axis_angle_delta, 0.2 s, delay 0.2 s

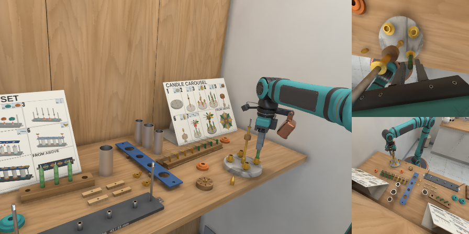R 392 -267 106, -1 1 -100, 22 -98 -1, 26. Camera 56 700 517, 59 -74 -32, -77 -64 8

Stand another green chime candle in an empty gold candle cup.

position: 0.1 0.0 8.8
